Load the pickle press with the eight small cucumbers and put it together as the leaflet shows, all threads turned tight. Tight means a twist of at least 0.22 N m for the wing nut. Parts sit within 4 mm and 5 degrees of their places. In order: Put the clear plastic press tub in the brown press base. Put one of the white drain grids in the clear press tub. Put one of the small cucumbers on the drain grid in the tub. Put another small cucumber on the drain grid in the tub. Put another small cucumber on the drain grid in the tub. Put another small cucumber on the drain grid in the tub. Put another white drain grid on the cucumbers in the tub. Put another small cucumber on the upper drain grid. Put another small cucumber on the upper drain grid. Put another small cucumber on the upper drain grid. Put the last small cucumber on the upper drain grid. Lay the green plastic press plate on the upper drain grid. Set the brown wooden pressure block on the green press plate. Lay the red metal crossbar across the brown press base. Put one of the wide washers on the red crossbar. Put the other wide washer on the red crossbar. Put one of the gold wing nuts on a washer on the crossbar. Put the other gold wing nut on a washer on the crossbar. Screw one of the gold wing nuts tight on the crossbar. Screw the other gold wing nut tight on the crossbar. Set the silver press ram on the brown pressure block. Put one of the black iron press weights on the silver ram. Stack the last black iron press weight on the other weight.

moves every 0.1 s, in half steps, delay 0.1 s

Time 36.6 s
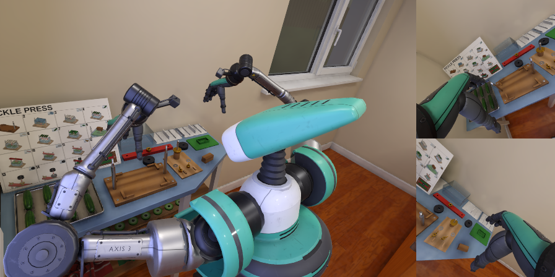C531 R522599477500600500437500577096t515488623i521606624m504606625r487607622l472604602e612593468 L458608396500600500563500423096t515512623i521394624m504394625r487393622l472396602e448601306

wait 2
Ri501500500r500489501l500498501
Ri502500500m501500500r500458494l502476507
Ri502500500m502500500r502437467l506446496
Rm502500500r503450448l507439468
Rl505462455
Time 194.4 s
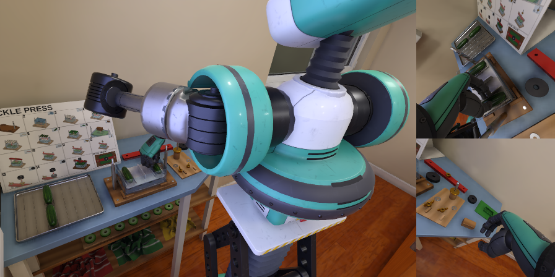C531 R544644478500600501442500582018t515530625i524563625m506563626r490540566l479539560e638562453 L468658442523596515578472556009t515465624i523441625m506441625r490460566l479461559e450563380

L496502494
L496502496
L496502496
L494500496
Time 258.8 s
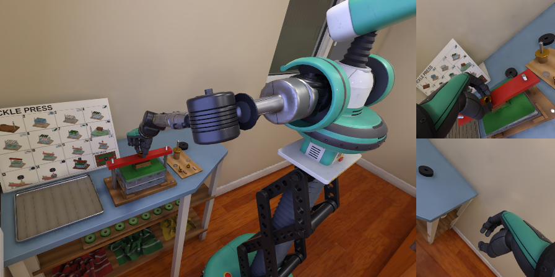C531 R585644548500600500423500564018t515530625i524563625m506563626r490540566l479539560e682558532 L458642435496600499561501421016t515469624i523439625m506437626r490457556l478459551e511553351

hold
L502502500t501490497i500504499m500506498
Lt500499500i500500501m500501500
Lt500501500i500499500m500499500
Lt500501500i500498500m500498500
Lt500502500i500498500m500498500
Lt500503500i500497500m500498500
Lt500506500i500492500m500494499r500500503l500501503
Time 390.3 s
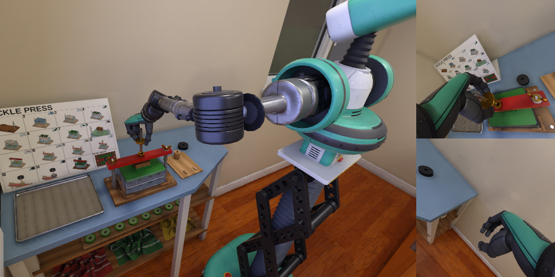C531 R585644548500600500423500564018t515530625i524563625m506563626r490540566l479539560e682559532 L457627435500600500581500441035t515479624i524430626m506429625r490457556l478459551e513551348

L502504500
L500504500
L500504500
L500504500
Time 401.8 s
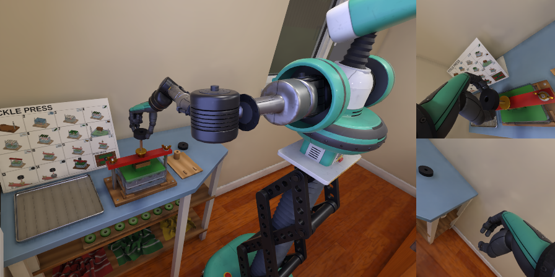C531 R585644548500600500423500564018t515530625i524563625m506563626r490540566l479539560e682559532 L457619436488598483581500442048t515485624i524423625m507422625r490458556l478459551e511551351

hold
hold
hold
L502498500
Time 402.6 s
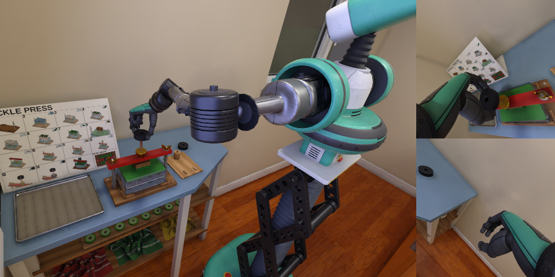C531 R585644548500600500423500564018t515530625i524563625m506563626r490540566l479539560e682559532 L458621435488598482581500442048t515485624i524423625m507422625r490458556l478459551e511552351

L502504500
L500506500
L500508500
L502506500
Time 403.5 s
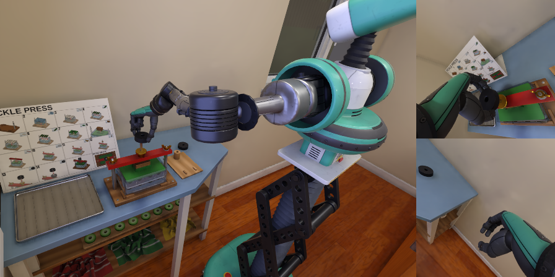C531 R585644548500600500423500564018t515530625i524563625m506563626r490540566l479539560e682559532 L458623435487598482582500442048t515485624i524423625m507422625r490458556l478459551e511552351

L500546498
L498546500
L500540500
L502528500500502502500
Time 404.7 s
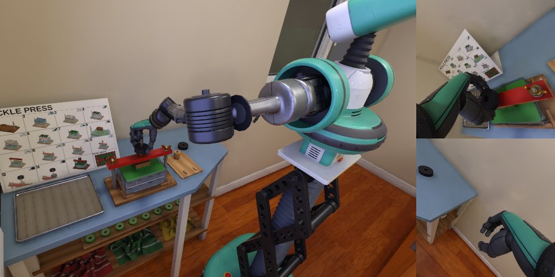C531 R585644548500600500423500564018t515530625i524563625m506563626r490540566l479539560e682559532 L458636435487598482581500441050t514487624i525422625m506422625r490458556l478459551e509555354

Lt500501500i500498500m500498500
Lt500502500i500497500m500497500
Lt501506500i500494500m500494500r500500503l500501503
Lt501505500i499495500m500495500r500501504
Lt501503500r500502507l501502506
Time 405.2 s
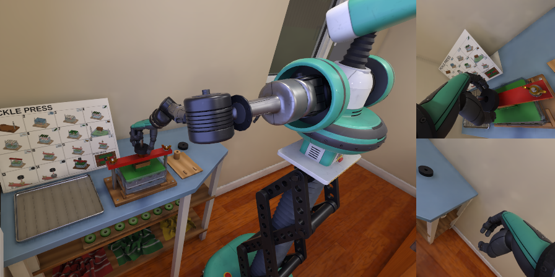C531 R585644548500600500423500564018t515530625i524563625m506563626r490540566l479539560e682559532 L458635435487598482581500441062t514492624i524415625m507415625r490458559l478459553e509555354

Ll501501504
L500488500r500500504l500500503
L500466500r500500502l500500502
L502438504r500500502
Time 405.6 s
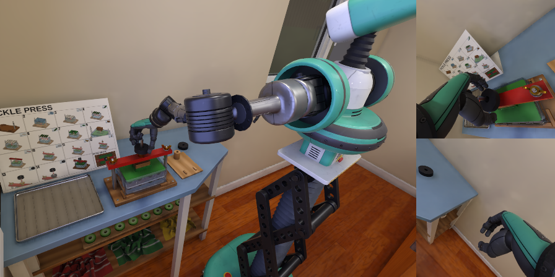C531 R585644548500600500423500564018t515530625i524563625m506563626r490540566l479539560e682559532 L458634435487598482581500441063t515492624i524415625m507414625r490460564l478460557e509555354

L507416510
L516434529t500504500i500495500m500495500r500500501l501500501
L531486560500500498500
L541532584
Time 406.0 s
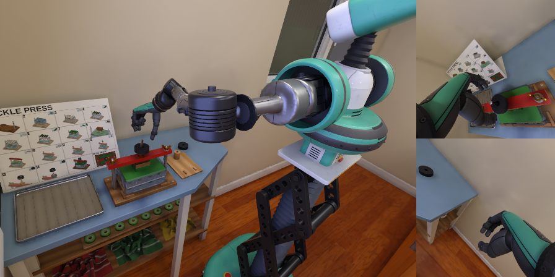C531 R585644548500600500423500564018t515530625i524563625m506563626r490540566l479539560e682559532 L460620440487598482581500441067t515494624i524412625m507412625r490460566l479461559e510552352

L543550588m500499500l500500501e466536570
L543554586e470534574
L543552586502500500500e474534580
L545554584
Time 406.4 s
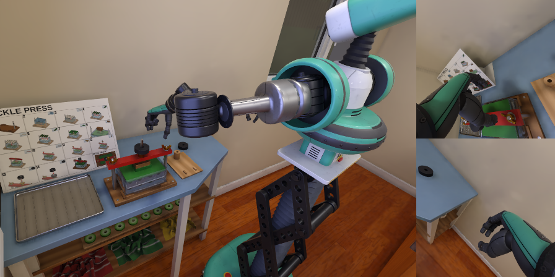C531 R585644548500600500423500564018t515530625i524563625m506563626r490540566l479539560e682559532 L470631458488598482581500442072t515496624i524410625m507410625r490460566l478461560e503560367

L545552584
L545554584
L543554584
L543552586
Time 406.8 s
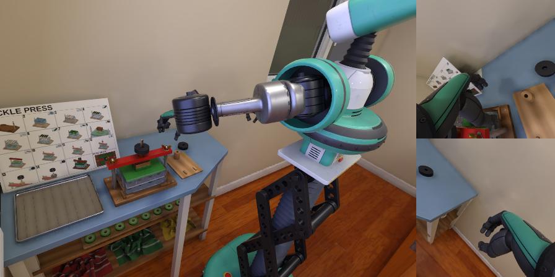C531 R585644548500600500423500564018t515530625i524563625m506563626r490540566l479539560e682559532 L481644479488598483581499442072t515496624i524410625m507409625r490460566l478461560e501571390

L545554584e515538591
L545552584e523536591
L543552584e531536588
L543552582502498500500e539536586
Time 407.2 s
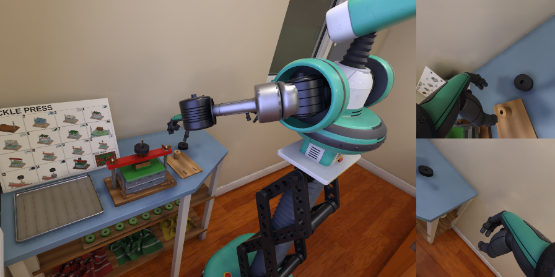C531 R585644548500600500423500564018t515530625i524563625m506563626r490540566l479539560e682559532 L489654495488598482581499442072t515496624i524410625m507409625r490460566l478461560e504578405

L540554576e545534582
L531552558e544530564
L516546531e532522538
L505534510
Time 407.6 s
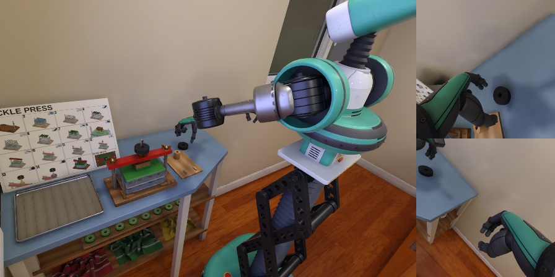C531 R585644548500600500423500564018t515530625i524563625m506563626r490540566l479539560e682559532 L497665509489598483582499442072t515496624i524410625m507409625r490460566l478461560e513585422

L502516500
hold
hold
hold
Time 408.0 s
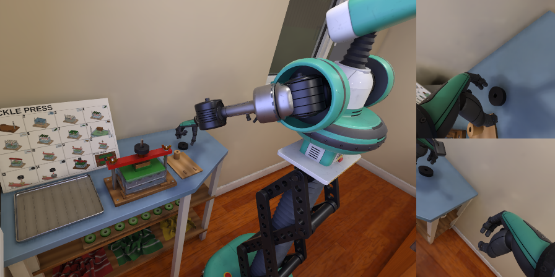C531 R585644548500600500423500564018t515530625i524563625m506563626r490540566l479539560e682559532 L497668510488598483582500442072t515496624i524410625m507409625r490460566l478461560e516587424

hold
L494510506
L489524513
L491532513
L493536510
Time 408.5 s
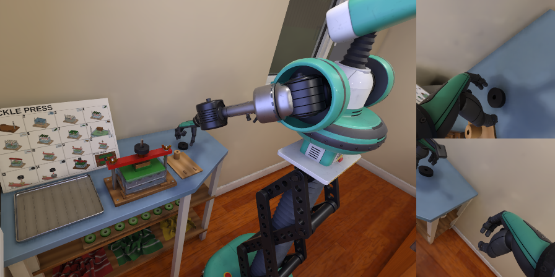C531 R585644548500600500423500564018t515530625i524563625m506563626r490540566l479539560e682559532 L495672511488598483582500442072t515496624i524410625m507409625r490460566l478461560e518589427

L496532506
L498526502
L500514500
hold
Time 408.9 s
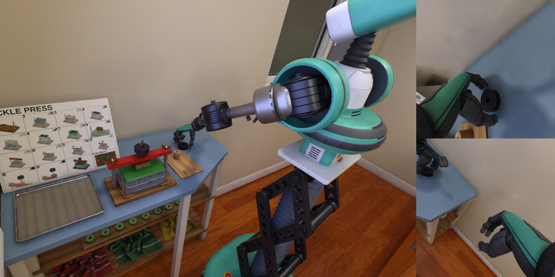C531 R585644548500600500423500564018t515530625i524563625m506563626r490540566l479539560e682559532 L495678513488598483582500442072t515496624i524410625m507409625r490460566l478461560e522591430

hold
Lt500496500i500504500m500503500
Lt500494500i500506500m500505500
Li500506500m500505500
Lt500495500i500506500m500505500
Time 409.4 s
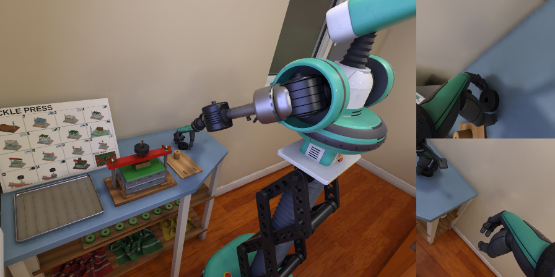C531 R585644548500600500423500564018t515530625i524563625m506563626r490540566l479539560e682559532 L495678513488598483582500442063t515492624i524415625m507413625r490460566l478461560e522591430

Lt500495500i500505500m500505500
Lt500495500i500505500m500505500
Lt500496500i500505500m500505500
Lt500496500i500501500m500505500
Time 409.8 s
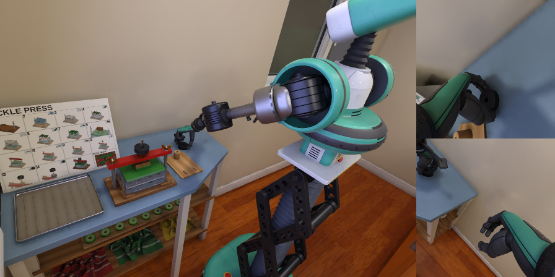C531 R585644548500600500423500564018t515530625i524563625m506563626r490540566l479539560e682559532 L495678513488598483582500442053t515487624i524420625m506418625r490460566l478461560e522591430

Lt500501500i500499500m500505500
Lt500497500i500502500m500501500
Lt501487499i499507500m500505499r500500498l500500498
Lt501478497i499511499m500509498r500500497l501500497
Lt502476495i499511498m499510497
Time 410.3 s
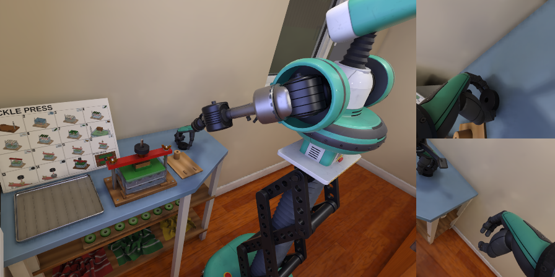C531 R585644548500600500423500564018t515530625i524563625m506563626r490540566l479539560e682559532 L495678513488598483582500442049t515486624i524422626m507422625r490460565l478461559e522591430

Lt502476495i499513498m499512497r500500497l501499497
Lr500500497
Lt501477495l500500498
Lr500499497l500500498
L500496498
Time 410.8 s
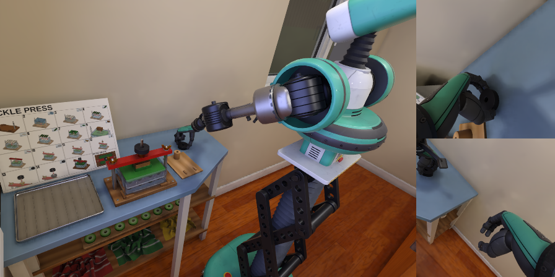C531 R585644548500600500423500564018t515530625i524563625m506563626r490540566l479539560e682559532 L495678513488598483582500442047t515484624i524422625m506422625r490460561l479460555e522591430

L500478498r500499497l500499498
L498452498
L493428490e458468472
L489416477r500499499l500499498e450460459
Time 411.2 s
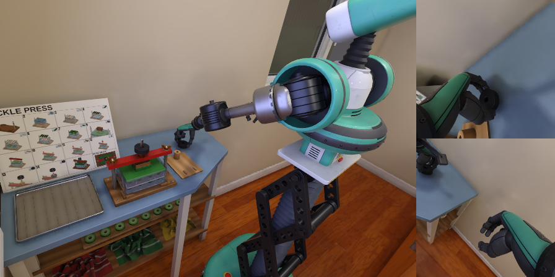C531 R585644548500600500423500564018t515530625i524563625m506563626r490540566l479539560e682559532 L495674512488598483582500442047t515484624i524422625m506422625r490459558l478459553e519589428

L479414455e447460441
L471418438e448460427
L462428424t500477495r500499499e453462416
L459440416e461464410
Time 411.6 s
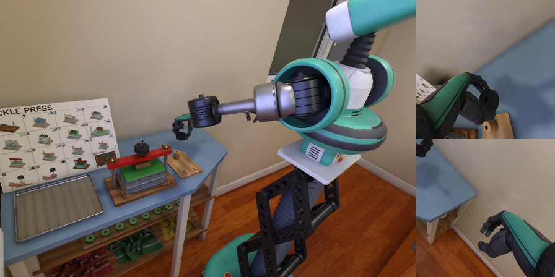C531 R585644548500600500423500564018t515530625i524563625m506563626r490540566l479539560e682559532 L490657504488598484582500442047t515484624i524422625m506422625r490458557l478458551e508581416

L457444412e469462408
L457444412e477460407
L457444412e485460407
L459444412e491458410
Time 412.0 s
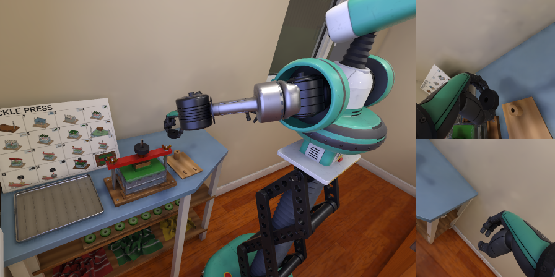C531 R585644548500600500423500564018t515530625i524563625m506563626r490540566l479539560e682559532 L481645485488598484582500442047t515484624i524422625m506422625r490457556l478458551e501573396

L459444414e499458410
L459444414500502500500e507458411
L457444412e513456415
L457444412
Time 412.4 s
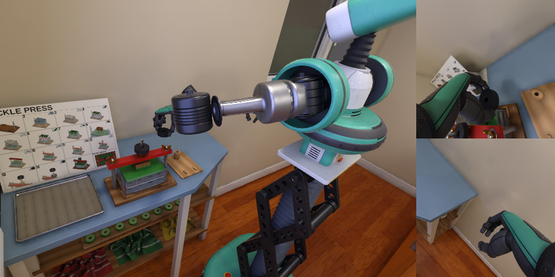C531 R585644548500600500423500564018t515530625i524563625m506563626r490540566l479539560e682559532 L472633467488598484581500442047t515484624i524422625m506422625r490457556l478458551e501564376

L459444412
L459444414
L459446416
L464454422
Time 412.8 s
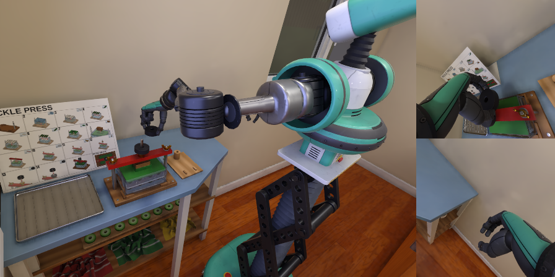C531 R585644548500600500423500564018t515530625i524563625m506563626r490540566l479539560e682559532 L463622448488598484581500441047t515484624i524422625m506422625r490457556l478458551e506555359

L475484443
L486512471
L493516490498500500500
L498504498
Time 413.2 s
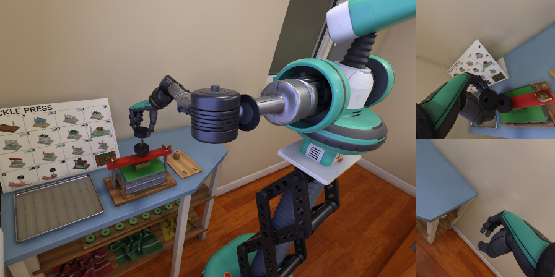C531 R585644548500600500423500564018t515530625i524563625m506563626r490540566l479539560e682559532 L457618436488598484581500441047t514484624i524422625m506422625r490457556l478458551e511551350

hold
L502498500
hold
hold
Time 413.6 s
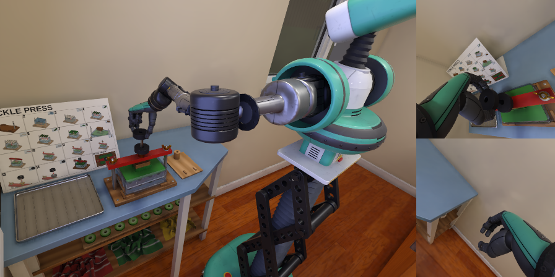C531 R585644548500600500423500564018t515530625i524563625m506563626r490540566l479539560e682559532 L457619435488598483581500441047t514484624i524422625m506422625r490457556l478458551e511551350

hold
hold
L504500502
L508504502i498513498m501513497
L508506502
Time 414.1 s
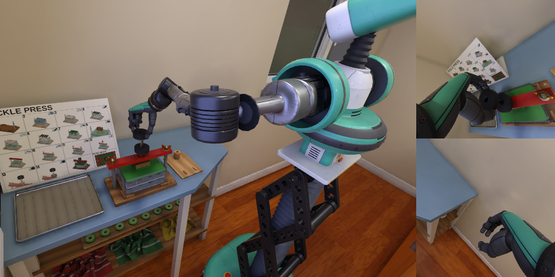C531 R585644548500600500423500564018t515530625i524563625m506563626r490540566l479539560e682559532 L457619436488598483581500441047t514484624i524422625m506422625r490457556l478458551e511551351

L504504502
L502504500
L502506500500498500500
L502508500
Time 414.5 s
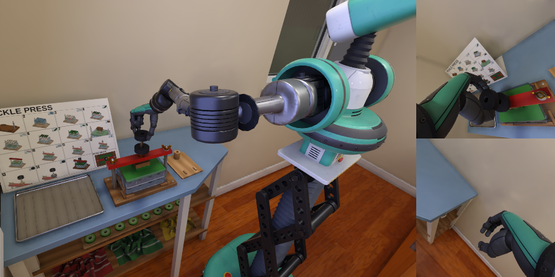C531 R585644548500600500423500564018t515530625i524563625m506563626r490540566l479539560e682559532 L458621436488598483581500441047t514485624i524423625m506422625r490457556l478458551e511552351

L500508500
hold
hold
L502498500
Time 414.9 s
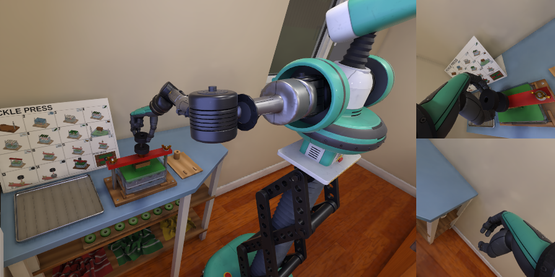C531 R585644548500600500423500564018t515530625i524563625m506563626r490540566l479539560e682559532 L458623436488598483582500442047t514485624i524423625m506422625r490457556l478458551e511552351

Lt502476496m500512497
L502502500
L502516500
L500528500
L500532500
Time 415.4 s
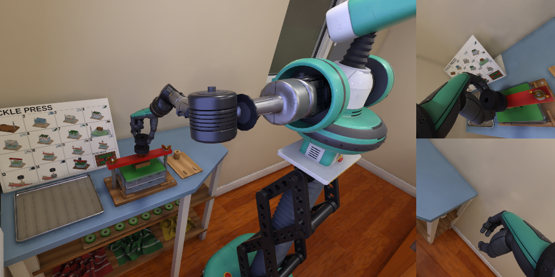C531 R585644548500600500423500564018t515530625i524563625m506563626r490540566l479539560e682559532 L458626436488598483582500442047t515485625i524423625m506422625r490457556l478458551e511552352

L500526500
L502514500
hold
hold
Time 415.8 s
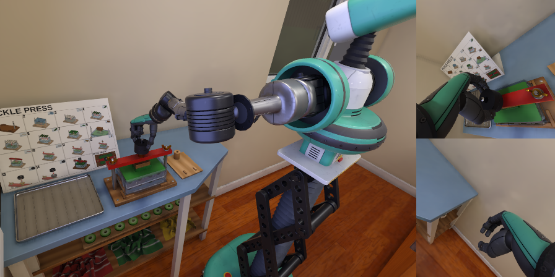C531 R585644548500600500423500564018t515530625i524563625m506563626r490540566l479539560e682559532 L458631436488598483582500442047t515485625i524423625m506422625r490457556l478458551e510554353

hold
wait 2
L502494502
hold
hold
